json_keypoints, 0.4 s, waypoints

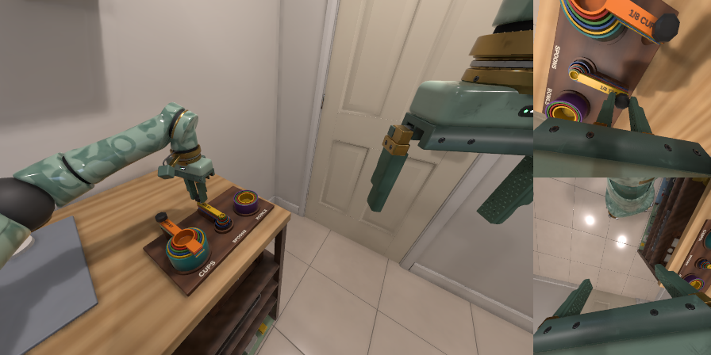R 383 -150 278, 0 0 -100, 0 100 0, 110. L 570 269 84, 0 -1 -100, 24 97 -1, 24. Base. Camera 206 14 414, 82 13 -55, 15 -99 0
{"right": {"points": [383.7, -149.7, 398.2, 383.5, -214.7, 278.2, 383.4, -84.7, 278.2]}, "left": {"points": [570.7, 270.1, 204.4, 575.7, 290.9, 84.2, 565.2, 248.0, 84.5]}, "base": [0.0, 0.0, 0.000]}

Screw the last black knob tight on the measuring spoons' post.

{"right": {"points": [383.6, -149.6, 398.1, 383.4, -214.6, 278.2, 383.4, -84.6, 278.1]}, "left": {"points": [570.7, 269.5, 193.8, 572.8, 278.6, 73.7, 568.0, 259.2, 73.8]}, "base": [0.0, -0.1, 0.000]}
